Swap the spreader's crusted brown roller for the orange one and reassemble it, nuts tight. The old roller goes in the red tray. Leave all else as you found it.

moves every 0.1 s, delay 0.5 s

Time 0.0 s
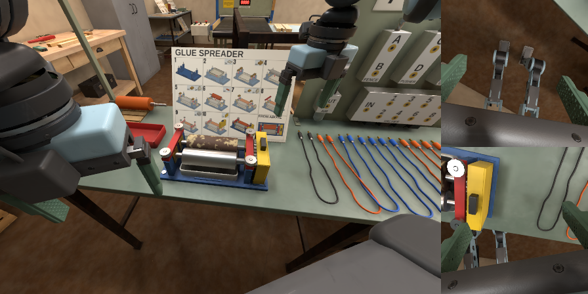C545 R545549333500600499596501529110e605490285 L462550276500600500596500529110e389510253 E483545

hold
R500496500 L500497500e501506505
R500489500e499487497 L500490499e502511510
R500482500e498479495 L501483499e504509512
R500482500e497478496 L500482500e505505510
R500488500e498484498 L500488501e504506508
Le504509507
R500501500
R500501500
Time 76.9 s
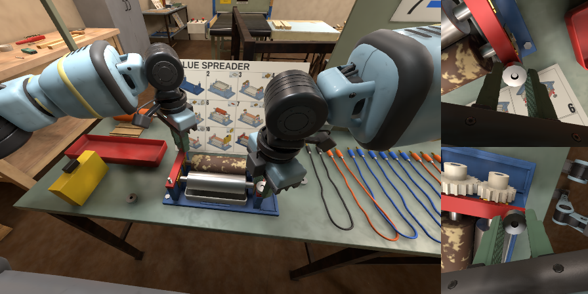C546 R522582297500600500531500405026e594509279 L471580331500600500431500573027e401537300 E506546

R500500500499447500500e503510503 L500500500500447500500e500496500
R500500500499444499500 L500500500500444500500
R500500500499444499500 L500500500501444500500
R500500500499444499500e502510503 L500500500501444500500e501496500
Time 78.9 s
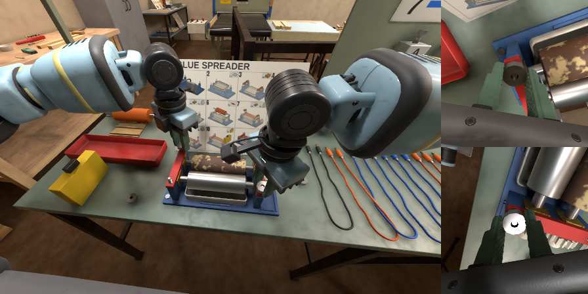C546 R522581298499600500447500585025e598525283 L471580331500600499583499445027e401532300 E506546

R500500500500444499500 L500499501501444501500
R499500500500444499500e498505502 L500499501501444501500e500492499
R499500500500444499500 L500499501501444500500
R499500500500448498510 L499499501501448500510
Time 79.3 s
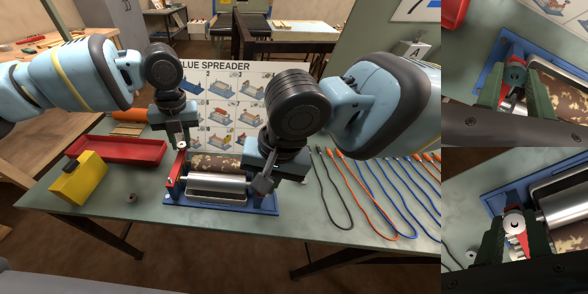C546 R522581297500600500402500518025e598529284 L471580331500600500597500525027e401531299 E506546

R499500500500467499500 L499499501500468500508
L499499501500488500500
hold
R501500500
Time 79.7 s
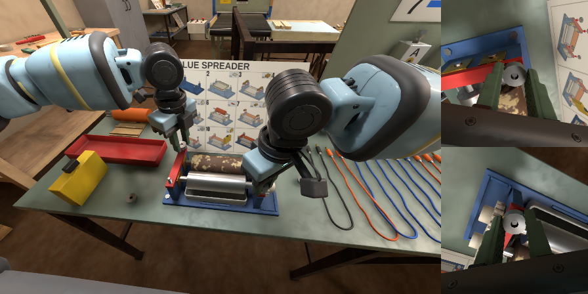C546 R522581297499600500421499439025e598531284 L471580331500600500546500589027e401528299 E506546

hold
hold
R500500500500523500500e500494499 L500501500500523501500e502499500
R500500500501546500500 L500501500500547501500
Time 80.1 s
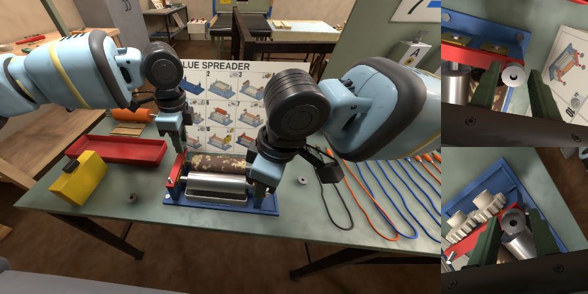C546 R522581297500600500451500413035e598533285 L471580331500600500508500600035e401527299 E506546

R500500500501555500500 L500500500500555500500
R500500500500555501500e500493499 L500500500499555500500e498504501
R500500500500556501500 L500500500499556500500
R500500500500556500500 L501500499499556500500
R500500500500556500500e499493500 L500500500500556500500e499502500
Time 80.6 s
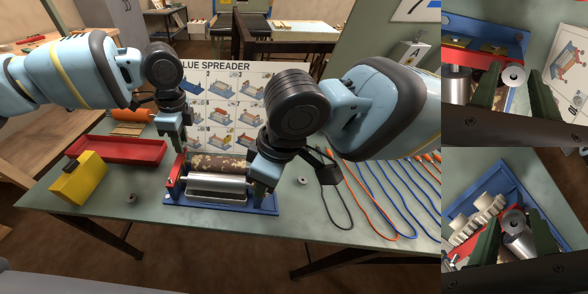C546 R522581297500600500439500421035e598532284 L471580331500600500521500598035e401527299 E506546

R500500500500556501500 L500500500500556500500
R500500500501556501500e499490498 L500500500499556500500
R500500500500556500500 L500501500499556500500
R500499500500555500500 L500500500500555500500
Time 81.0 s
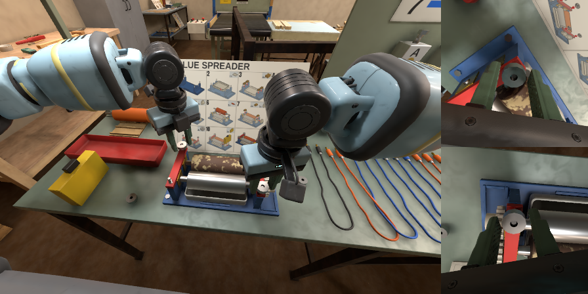C546 R522581298500600500400500491035e598530284 L471580331500600500587500550035e401529299 E506546

R500500500500556501500e500492498 L500500500500556500500e499502500
R500500500500556501500 L500500500500556500500
R500500500501555500500 L500500500500555500500
R500500500500556500500e499490498 L500500500500556501500e501502501
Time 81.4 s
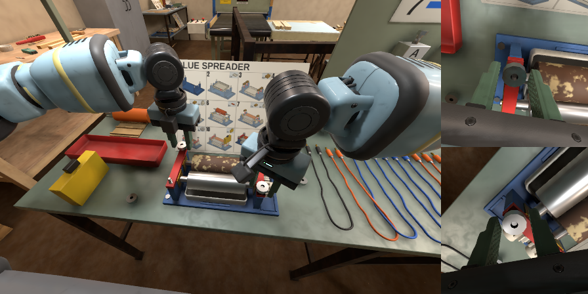C546 R522582298500600500427500568035e598527284 L471580331500600500595500469035e401531300 E506546

R500500500500556501500 L500500500499556501500
R500499500501556501500 L501499500499556500500
R500500500501555500500e499490498 L500500500500555500500e499502500
R500500500500555501500 L500500500500555500500
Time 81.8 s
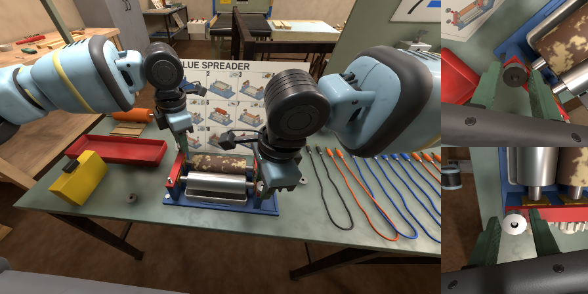C546 R522581297500600500502500600035e598523283 L471580331500600500541500409035e401533300 E506546

R500500500500556501500e498489497 L500501500499556500500
R501500500500556501500 L500501500499556500500
R500500500500556501500e498489497 L500500500500556500500e499501500
R500500500500555500500 L500500500500556500500
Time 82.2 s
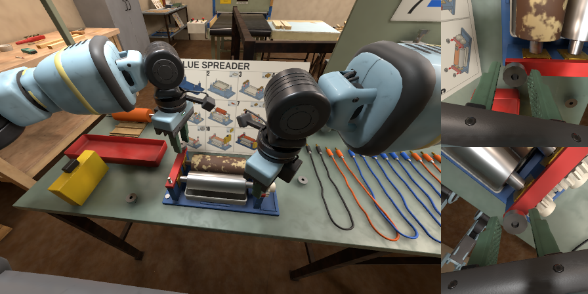C546 R522581297500600500576500565035e597520282 L471580331500600500459500409035e401534300 E506546

R500500500500556500500e496488497 L500500500500556500500
R500500500501556501500 L500500500499555500500
R500499500501551501500 L500500500499551500500e500500500
R500500500500532500500 L500500500500532500500
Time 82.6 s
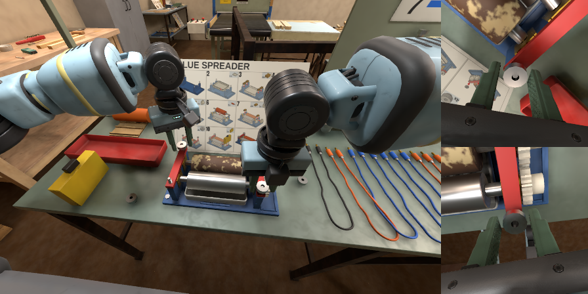C546 R522581297500600500599500488035e596515281 L471580331500600500405500469035e401536300 E506546

R500500500500512500500 L500500500500512500500
L500500500
R500500500500500500465 L500500500500500500465
hold
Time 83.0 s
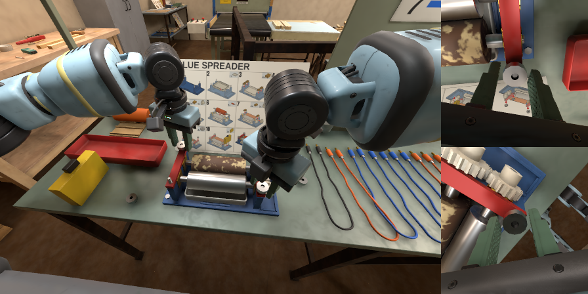C546 R522581298500600500557500418035e595510279 L471580331500600500413500550035e402537300 E506546

R500500500
hold
R500500500500496500500 L500500500500496500500
R500500500500476500500e502504501 L500500500500476500500
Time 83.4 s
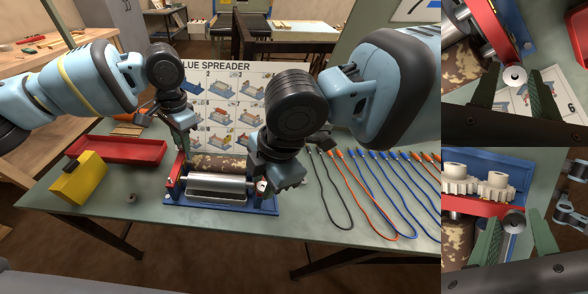C546 R522581297500600500531500405035e595509279 L471580331500600500431500573035e402536300 E506546

R500500500500455500500 L500500500501456500500
R500500500500446500500e503511503 L500500500501447500500
R500500500500445499500 L500500500501444500500e498497499
R500500500500444499500 L500500500501444500500
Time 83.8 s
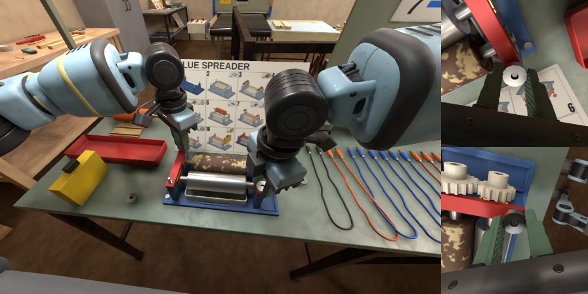C546 R522581297500600500531500405026e594509279 L471580331500600500431500573027e401536300 E506546

R500500500499444499500e501510504 L500500500501444500500e500496501
R500500500499445499500 L501500500501444500500
R500500500500445499500 L501500500501444500500
R500500500500444499500e499508503 L501500500500445500500e501496500
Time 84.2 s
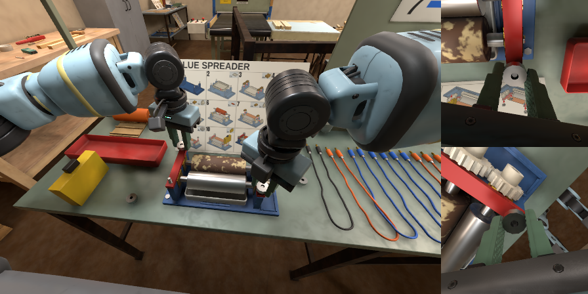C546 R522581297500600500576500436026e596512280 L471580331500600500404500527027e401536300 E506546

R499500500500444498500 L501500500500445500500
R499500500500444498500 L501500500501444500500
R499500500500444499500e499508503 L501500500501444500500e500496500
R499500500500444500500 L501500500501444500500
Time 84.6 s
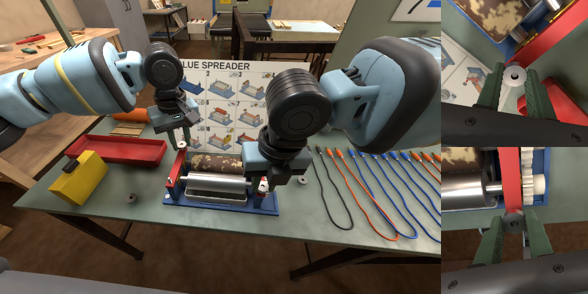C546 R522581297499600500599501513026e597517281 L471580331500600500416500446027e401535300 E506546

R499500500500444500500 L501500501501444500500
R499500500500444499500e500506502 L501500501501444500500e499494499
R499500500500444499500 L501500501501444500500
R499500500500444499500 L501500501502444500500
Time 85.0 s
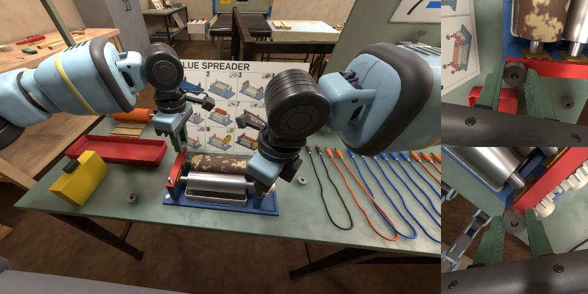C546 R522581297500600500557500582026e597521282 L471580331500600500484500401027e401534300 E506546

R499500500499444500500e501507501 L501500501502444500500
R499500500499444500500 L501500501501445500500e499495499
R499500500499444499500 L501500501501444500500
R499500500500444499500 L500500501501444500500
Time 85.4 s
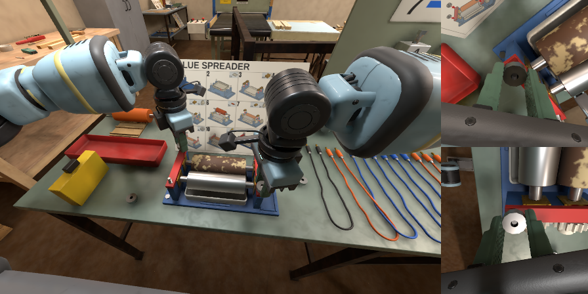C546 R522581298500600500477500597026e598525283 L471580331500600499562500422027e401532300 E506546

R499500500500444499500e499505502 L500500501501444501500e501493500
R499500499500444499500 L500500501501444500500
R500500499499444499500 L500500501501444500500
R500500500499444499500e500505501 L500499501501444500500e500494499
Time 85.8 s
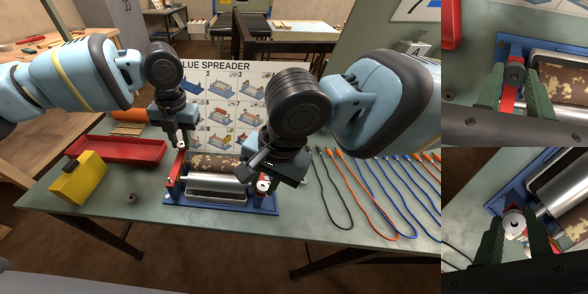C546 R522581298500600500412500548026e598527284 L471580331500600499600500494027e401530299 E506546

R499500500499448500500 L500499501501448500500
R500499500500468500500 L500498501501468500500
R500498500500488500500 L499498500500489500500
L499498500500498500500
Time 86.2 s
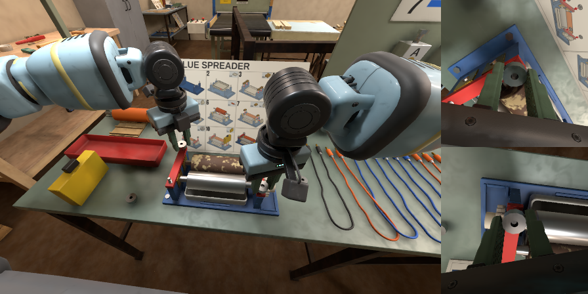C546 R522581298500600500406500467026e598530284 L471580331500600500571500570026e401528299 E506546

hold
hold
R500494500500501500500 L500493500
R501488500500503500500 L498487499500502500500
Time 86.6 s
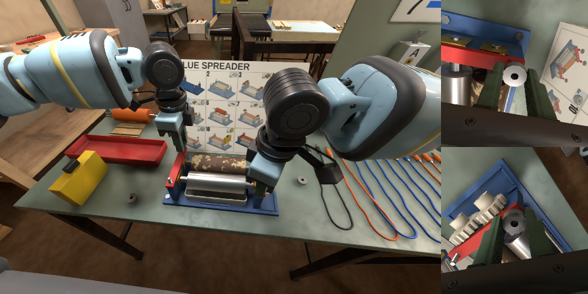C546 R522581298500600500449500414026e597533285 L471580331500600500510500600026e401527299 E506546

R510486501500515500500 L486485494500508500500
R521487503500528500500e518489489 L473488488500513500500
R534492505500538501500e529492481 L462492482500517500500
R545497506500543500500e536497475 L454498478499519500500
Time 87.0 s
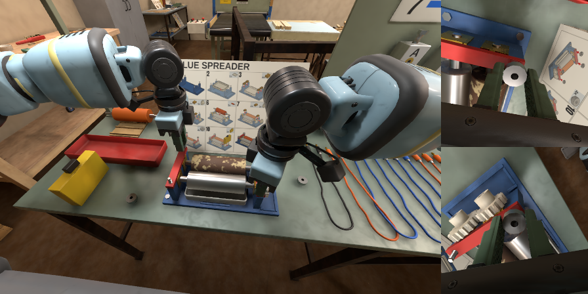C546 R522580297500600500451500413026e597533285 L471579331500600500508500600026e401527299 E506546

R550500507500546500500e538500471 L452502477499520500500
R549501507500547500500e534502471 L453508478499520500500
R543507506500547500500e528504474 L464522483499521501500
R536516506501548499500e523506478 L476536489499522501500
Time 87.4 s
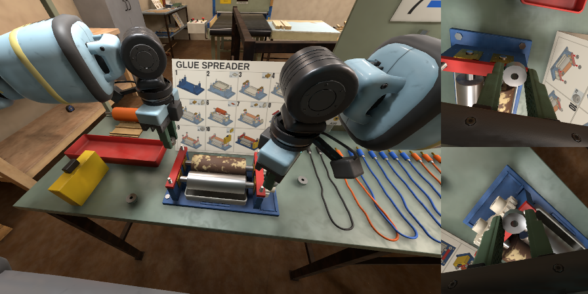C546 R528575298500600500427500431026e601529282 L463573328500600501522499598026e396525296 E506546

R525529504501548499500 L488546495499520500500
R514538502500547500500 L496548498500518500500
R505542501500544501500 L499541500500514500500e500512501
R501543500501541500500 L500531500500510500500e500509501
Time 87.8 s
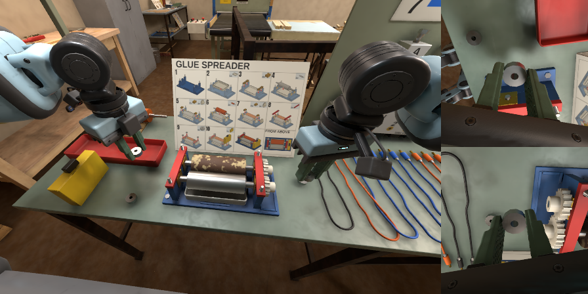C546 R549575301499600500400499494026e617529270 L443575318500600501550499587026e377528283 E506546

R500536500501533500500 L500520500501506500500e501507501
R500527500500523500500 L500513499
R500516500500512500500 L500505500
R499511499500504500500
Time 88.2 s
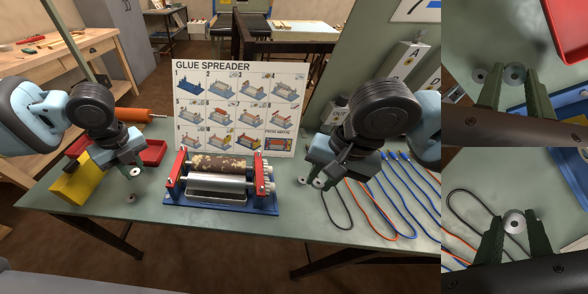C546 R558588303500600500420500561026e624534263 L439595316500600500573500569026e371537279 E506546

R500505500
hold
hold
R500501500500500500510 L500500500500500500511
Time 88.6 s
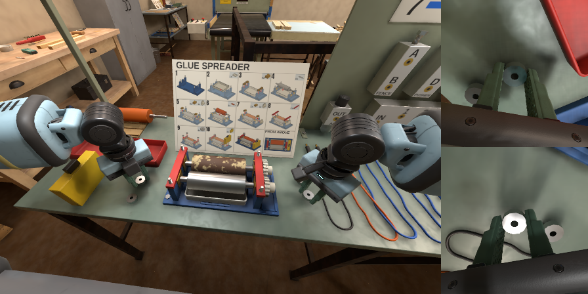C546 R558603303500600500454500589026e624541264 L439603317500600501578500563026e372540279 E506546

hold
hold
hold
R500496500500501500500 L500496500500501500500
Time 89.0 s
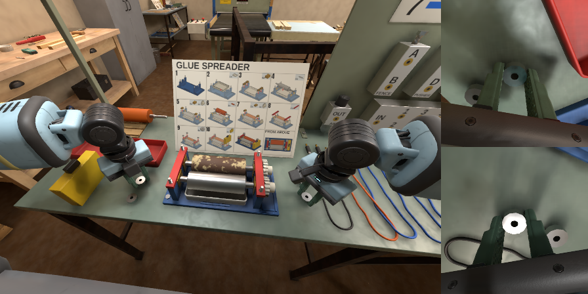C546 R558605303500600500455500589026e624543264 L439604317500600501577500563026e372540279 E506546

R500488500500504500500 L500488500500502500500
R500476500500514500497e501487499 L500475501499506500496
R500462500500530500500e502480498 L501461501499512500500
R498454500500542501500e498477500 L504451501500518500500
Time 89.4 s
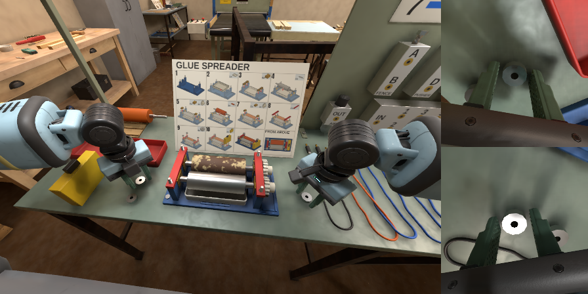C546 R558605303500600500455500589036e624543264 L439604317500600501577500563037e372540279 E506546

R495452501500547501500e496476502 L509449500500522500500
R487459503500549500500 L521458500500523500500
R475472506500550500500 L536474500499522500500
R464484509500550500500e472484525 L548488501499521500500
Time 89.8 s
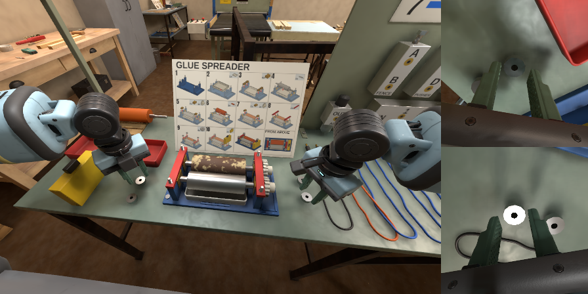C546 R558597303500600500470500595033e624540263 L439596317500600500582500558033e371538279 E506546

R456493511500549500500e465484528 L553496501500521500500e540490530
R450498511501548501500e460487529 L548505501500520500500
R448500511501548501500e456489528 L535517500500519500500
R456506510501547501500e462493522 L521524500500514499500
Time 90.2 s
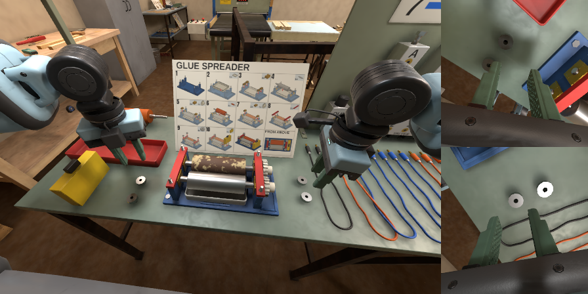C546 R554579304500600500539500592033e622530265 L445576317500600501596500529033e375531282 E506546

R470517506501542501500e476501514 L508522500500507499500
R486524503500532501500e488507508 L502515500
R496521501500516501500 L500507499
R500514500
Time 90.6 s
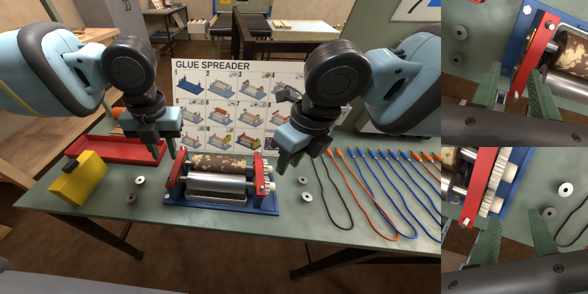C546 R534575308500600500590500543033e607523277 L466576316499600500600501498033e391526293 E506546

R500507500
R500502500500500500500
hold
hold
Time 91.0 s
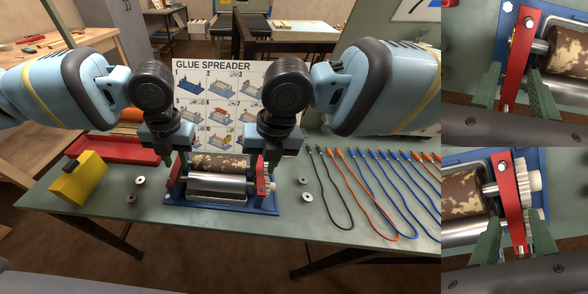C546 R524582310500600500599500489033e596523284 L470584316500600500599500488033e395530296 E506546

hold
R500500500500500500467 L500500500500500500467
hold
hold
hold
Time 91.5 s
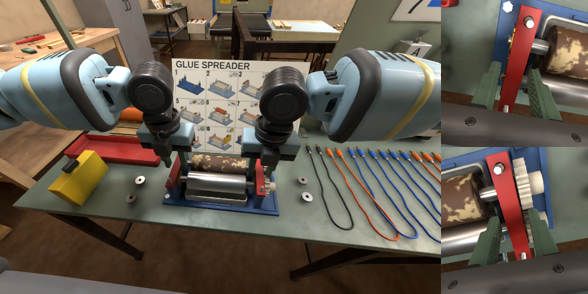C546 R523585310500600500599500488033e595524284 L469584316500600500599500488033e395531296 E506546

hold
hold
R500494500 L500494500
R500488500 L500488500
R500483500 L500483500
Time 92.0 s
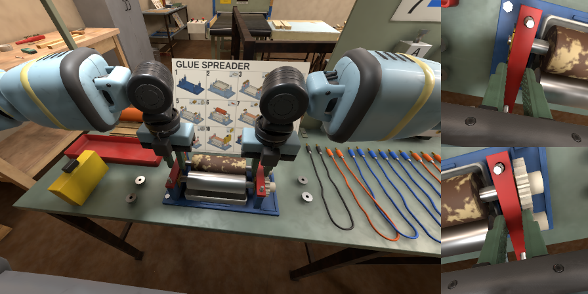C546 R523585310500600500599500488019e596524284 L469584316500600500599500488020e395531296 E506546

R501481499 L498481499
R508481495 L488481496
R517483489 L476484493
R528489482e528494482 L466496489
R536497476e536498476 L461510487
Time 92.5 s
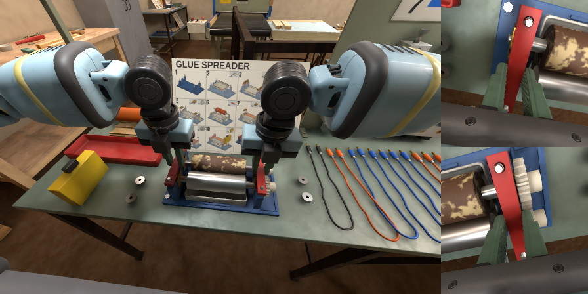C546 R523582310500600500599500488019e596523284 L469580316500600500599500488019e395530296 E506546

R538508476e536505475 L470526490
R534519478 L483539495
R523531486 L493544498
R511540494 L498544499e498518500
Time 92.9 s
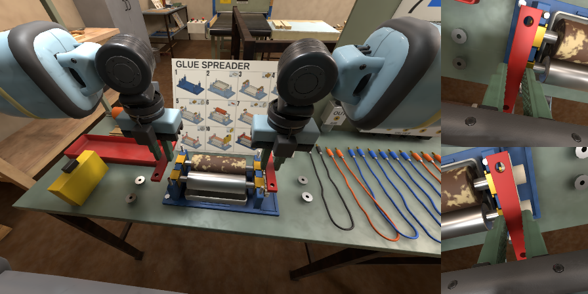C546 R529574307500600500599500488019e599520281 L462574314500600500599500488019e390527293 E506546

R503543498 L499537500e500514501
R500542499 L500527500e501510501
R500533499 L500517500
R500524500 L500511499
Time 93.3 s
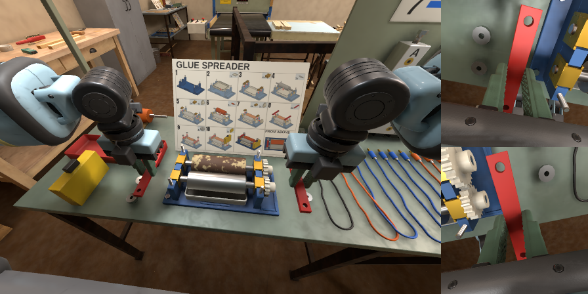C546 R544580298500600500599500488019e614522271 L451587311500600500599500489019e379533286 E506546

R500516500 L500505499
R500509500
R500504499 L500500500
R500501500
